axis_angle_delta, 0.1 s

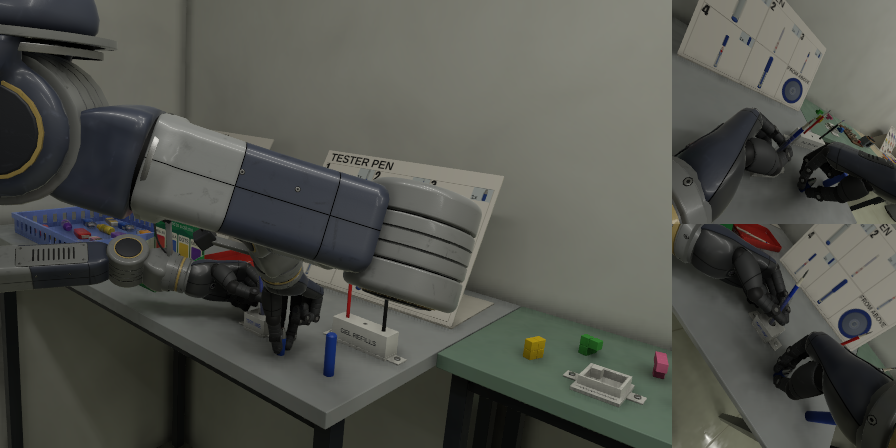R 485 -86 881, 0 0 -100, 90 43 0, 2, tips 16 38 124, 24 54 125, 6 56 126, -10 40 61, -21 40 55. L 523 -10 919, 11 -96 -26, -99 -11 0, 0, tips 16 -43 122, 17 -49 123, 7 -45 62, -10 -43 55, -22 -42 51. Base. Camera -91 -660 1248, 75 63 -22, 65 -75 8

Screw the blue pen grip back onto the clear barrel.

right position: 0.0 0.1 0.1; rotation: -0.94 0.32 -0.08 0.1; gripper: 0.0; thumb: -0.1 1.1 -0.4; index: -0.1 -0.5 -0.2; middle: -0.1 -0.7 -0.3; ring: 0.0 0.1 -0.3; little: 0.0 0.0 -0.2
left position: 0.3 0.7 0.0; rotation: -0.18 -0.24 0.95 0.5; thumb: 0.4 -3.1 -1.7; index: 0.6 2.7 -1.7; middle: 0.0 0.0 0.0; ring: 0.0 0.0 0.0; little: 0.1 0.1 0.0
